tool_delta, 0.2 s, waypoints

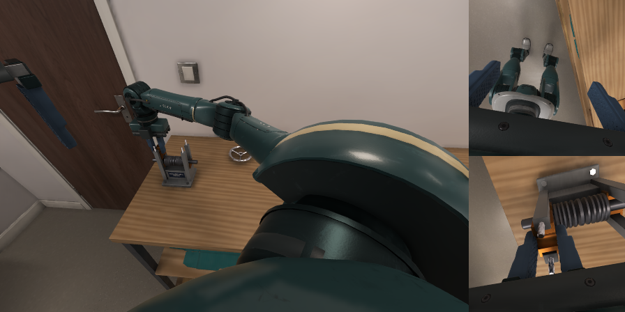R -281 417 514, 0 100 0, 100 0 -7, 24. L -243 126 130, 0 100 0, 58 0 81, 110. Base. Head -54 41. Camera 572, 0 66 75, 100 0 0

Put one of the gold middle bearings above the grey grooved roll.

R500500521499499500486 L503501501500500500500 B500500500
